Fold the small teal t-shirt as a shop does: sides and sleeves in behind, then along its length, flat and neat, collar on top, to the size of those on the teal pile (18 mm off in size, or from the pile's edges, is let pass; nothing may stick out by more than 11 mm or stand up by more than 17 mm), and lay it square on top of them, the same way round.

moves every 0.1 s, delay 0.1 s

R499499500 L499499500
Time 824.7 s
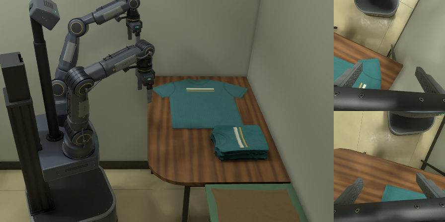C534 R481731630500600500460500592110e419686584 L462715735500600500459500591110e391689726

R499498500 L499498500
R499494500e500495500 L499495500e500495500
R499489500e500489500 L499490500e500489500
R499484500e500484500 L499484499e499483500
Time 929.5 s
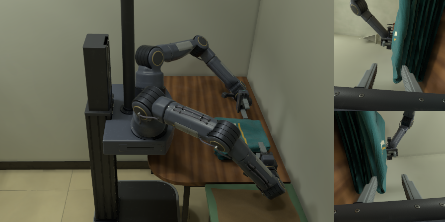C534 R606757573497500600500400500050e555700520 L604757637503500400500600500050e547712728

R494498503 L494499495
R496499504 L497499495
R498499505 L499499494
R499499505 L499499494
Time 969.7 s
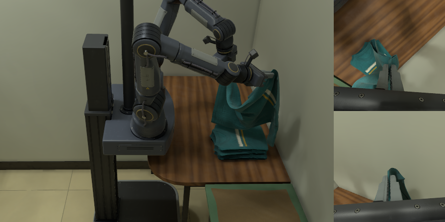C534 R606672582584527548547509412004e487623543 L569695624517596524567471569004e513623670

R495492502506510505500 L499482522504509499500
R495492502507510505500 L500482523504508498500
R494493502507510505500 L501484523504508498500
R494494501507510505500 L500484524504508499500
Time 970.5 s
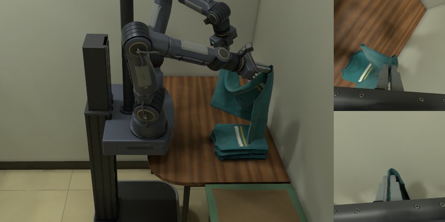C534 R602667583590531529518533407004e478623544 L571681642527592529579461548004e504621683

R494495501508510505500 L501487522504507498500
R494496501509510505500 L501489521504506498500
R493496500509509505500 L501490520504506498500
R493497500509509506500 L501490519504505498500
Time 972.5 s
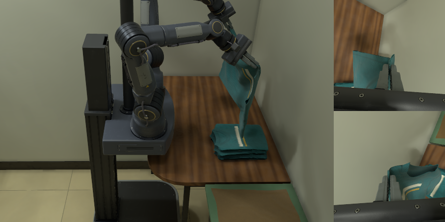C534 R590663582578562501442574465004e475623545 L579665678553578535581441509004e484623701

R493499499510510509500 L503497513503503497500
R493499499510510508500 L503498512502502497500
R493499499509508508500 L503497511502502497500
R494499498507507507500 L502498509
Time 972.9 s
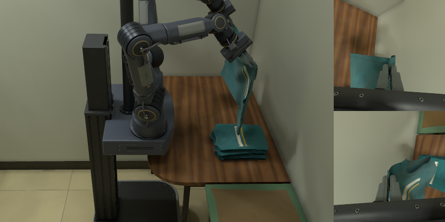C534 R587663583571571501430570485004e477623544 L581664684557574536578438505004e481624703

R495500498506506506500 L502499507501501498500
R496500499504505504500 L501499505501501498500
R497499500503503503500 L500499503
R497499500502502502500 L500499502
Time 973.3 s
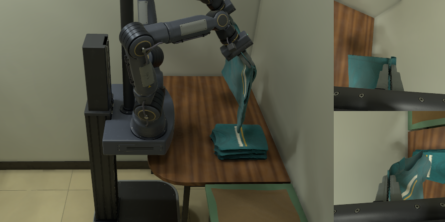C534 R586663582565576501424565496004e478623544 L582664686559572536577436502004e479624704

R498499499
hold
hold
hold
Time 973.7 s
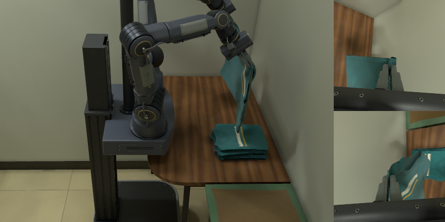C534 R585663582564577502423564498004e479623544 L582664687559572536577436502004e479624704

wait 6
B496502500
B487508500
L497499500 B475515499
B463522499
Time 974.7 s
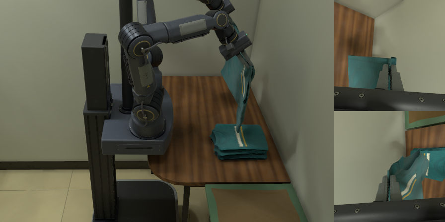C534 R583664583564577502423564498004e477623545 L580664688559572536577436502004e477624705

B454527499
B448532499
B447533498
B446533498
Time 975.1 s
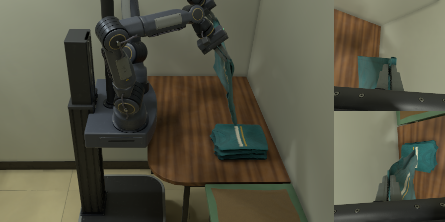C534 R561663595565576502424565498004e458623555 L559664699560572535577436502004e459624715

B448531498
B453528499
B462522499
B472516499
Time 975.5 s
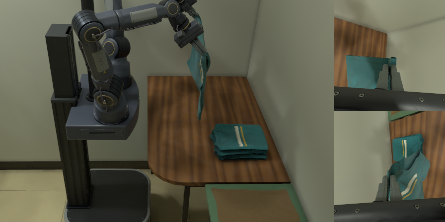C534 R540663606565576501424565498004e436623567 L538664711560572535577436501004e438624727

B486509500
hold
hold
hold
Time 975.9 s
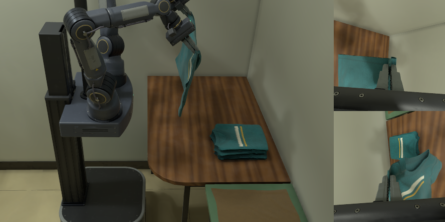C534 R535663609564576501424564498004e428623572 L533664714560572535577436501004e430624732

hold
hold
hold
hold
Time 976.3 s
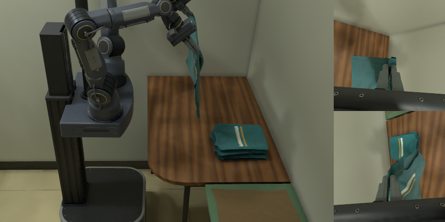C534 R535663609564577501423564498004e429623572 L533664713560572535577436501004e430624731

hold
hold
hold
hold
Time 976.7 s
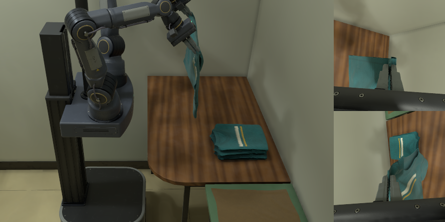C534 R535663609564577501423564498004e429623572 L533664713560572535577436501004e430624731

hold
hold
hold
hold
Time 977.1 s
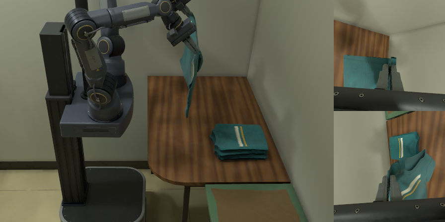C534 R535663609564577501423564498004e428623572 L533664713560572535577436501004e430624731

hold
hold
hold
hold
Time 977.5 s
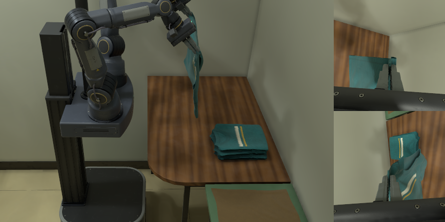C534 R535663609564577501423564498004e429623572 L533664713560572535577436501004e430624731

hold
hold
hold
hold
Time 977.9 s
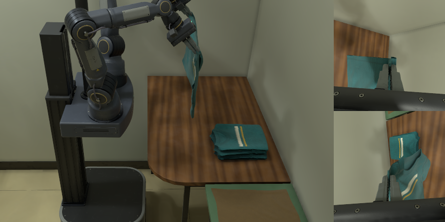C534 R535663609564577501423564498004e429623572 L533664713560572535577436501004e430624731

hold
hold
hold
hold
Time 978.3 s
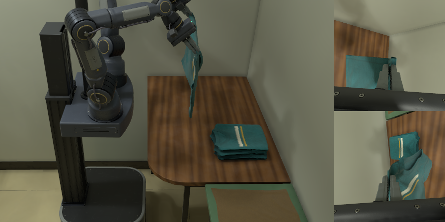C534 R535663609564577501423564498004e429623572 L533664713560572535577436501004e430624731

hold
hold
hold
hold
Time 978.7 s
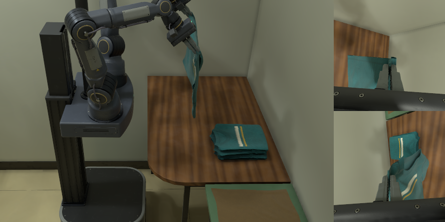C534 R535663609564577501423564498004e429623572 L533664713560572535577436501004e430624731

hold
hold
R497500501 L498500501
R495500502500500501500 L496500502500499500500
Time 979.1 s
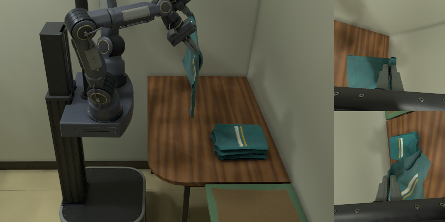C534 R535663609564577501423564498004e429623572 L533664713560572535577436501004e430624731

R492501505500500502500 L493501505500499501500
R489502507500500502500 L490502507500499502500
R486504510500500503500 L487504511501500503500
R482505512500500504500 L483505513501500504500
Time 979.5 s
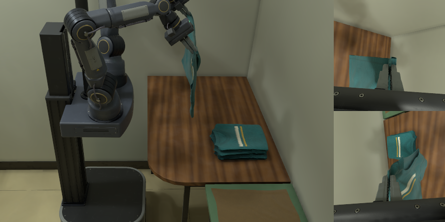C534 R532664611563578501422563498004e428623572 L531665716558573536578437502004e429625732

R478506515500500505500 L480506516500500505500
R475507517500500505500 L478506518500500505500
R473508517500500506500 L477507519500500505500
R473508518499500506500 L476507519500499506500
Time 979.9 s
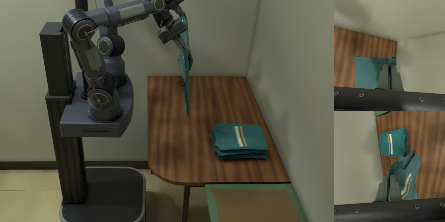C534 R524667618557582501418557498004e427623571 L523668723553577536582443502004e423627735

R473508518499500506500 L476507519501499506500
R473508518500500506500 L476507520501499506500
R473507518500500506500 L476508520500500506500
R474507518500500506500 L477507519500500506500
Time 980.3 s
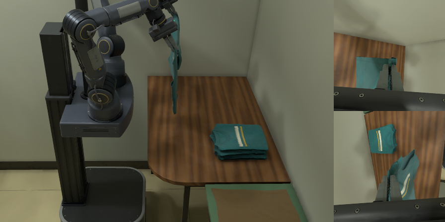C534 R513670626550586501414550498004e428623571 L514671732546581537586450502004e415630738

R473508518500500506500 L477507519500500506500
R473509518500500506500 L477507520501499506500
R474508518499500506500 L476507519501499506500
R475508517499500506500 L477507519500500506500
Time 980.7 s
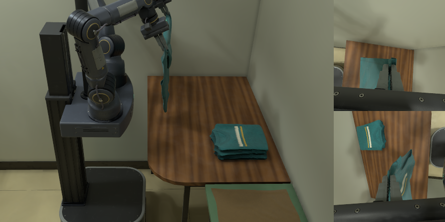C534 R502674635543590501410543498004e431623570 L504674740539584538590457502004e408633739

R478507515500500506500 L480507517500500505500
R481506513500500505500 L483505514501500504500
R484504510500500504500 L487504510501500504500
R488503507 L490503508
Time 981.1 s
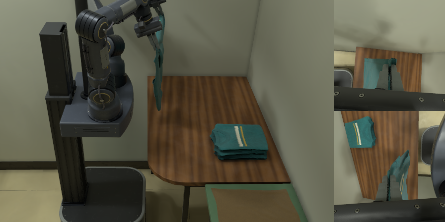C534 R494677641536593500407536498004e439623570 L497677747533586538593463502004e402636740

R492502504500500502500 L493502505500499502500
R494501503 L495500503
L498500501
hold
